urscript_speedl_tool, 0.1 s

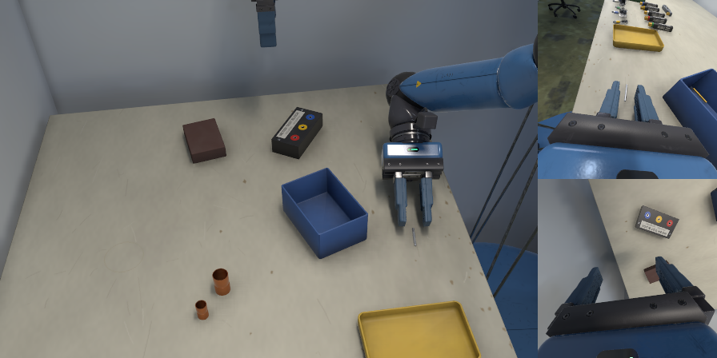R -42 607 1082, 0 100 0, 0 0 -100, 94. L 183 774 737, -6 45 -89, -100 0 7, 28. Camera 803, -5 67 74, 100 7 0

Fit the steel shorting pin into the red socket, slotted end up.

speedl(in_tool([0.000, 0.000, 0.000, 0.00, 0.00, 0.00]), a=5) # right
rq_move(0) # right
speedl(in_tool([-0.024, 0.004, 0.011, 0.00, 0.00, 0.00]), a=5) # left
rq_move(216) # left
